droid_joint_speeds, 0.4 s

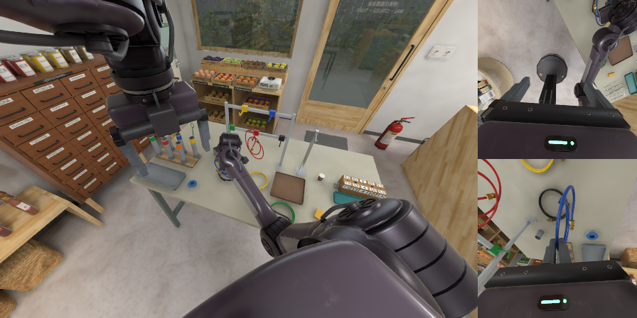R joints 20 0 -1 92 31 -82 118, 626 -272 226, 47 -7 -88, -45 84 -31, 6. L joints 165 0 -121 97 -42 70 -163, 371 -58 573, 0 0 -100, 0 -100 0, 110. Torso joints 874. Camera 124 -44 787, 59 -37 -72, -53 -85 0

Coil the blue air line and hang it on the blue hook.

[-0.15, 0.13, 0.32, 0.50, -0.11, -0.06, -0.33, 0.94, 0.00, 0.00, 0.00, 0.00, 0.00, 0.00, 0.00, 0.00, 0.000]
